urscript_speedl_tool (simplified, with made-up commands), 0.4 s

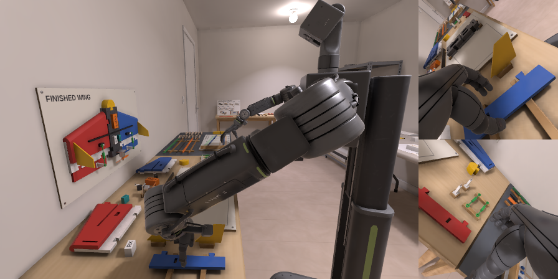R 129 323 1313, 1 100 0, -100 1 1, 81, tips 13 -14 102, 17 92 102, 4 93 104, -10 93 101, -24 92 83. L -67 379 424, 0 100 0, -8 0 -100, 47, tips 13 -10 104, 20 -69 105, 5 -69 105, -8 -34 55, -18 -33 50. Base. Camera 426, -1 23 97, 100 3 0

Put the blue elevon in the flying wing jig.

right: speedl(in_tool([0.000, 0.000, 0.000, 0.00, 0.00, 0.00]), a=5)
right: rq_move(0)
right: set_thumb([0.000, 0.000, 0.000])
right: set_index([0.000, 0.000, 0.000])
right: set_middle([0.000, 0.000, 0.000])
right: set_ring([0.000, 0.000, 0.000])
right: set_little([0.000, 0.000, 0.000])
left: speedl(in_tool([0.001, 0.000, 0.043, -0.01, 0.02, 0.00]), a=5)
left: rq_move(107)
left: set_thumb([0.000, 0.000, 0.000])
left: set_index([0.000, 0.000, 0.000])
left: set_middle([0.000, 0.000, 0.000])
left: set_ring([0.000, 0.000, 0.000])
left: set_little([0.000, 0.000, 0.000])
set_base([0.000, 0.000, 0.000])
